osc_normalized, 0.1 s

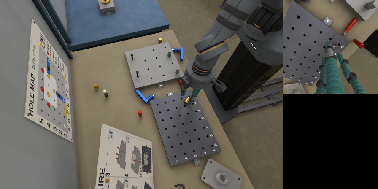R 465 202 944, 1 0 -100, -21 -98 0, 38. Base. Camera 731 486 1606, -9 -47 -88, -96 26 -4

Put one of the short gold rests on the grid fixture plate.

[-0.019, -0.016, -0.006, 0.002, -0.004, 0.217, 0.41, 0.000, 0.000, 0.000]
